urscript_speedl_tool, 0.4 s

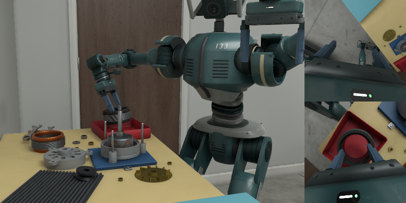R -155 261 1381, 40 91 -13, -30 -1 -95, 69. L 265 25 749, 0 100 0, -78 0 62, 110. Base. Camera 381, 0 17 99, 100 -1 0

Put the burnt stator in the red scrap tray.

speedl(in_tool([-0.024, 0.000, 0.050, 0.00, 0.00, 0.00]), a=5) # right
rq_move(66) # right
speedl(in_tool([0.000, 0.000, 0.000, 0.00, 0.00, 0.00]), a=5) # left
rq_move(0) # left
set_base([0.000, 0.000, 0.000])
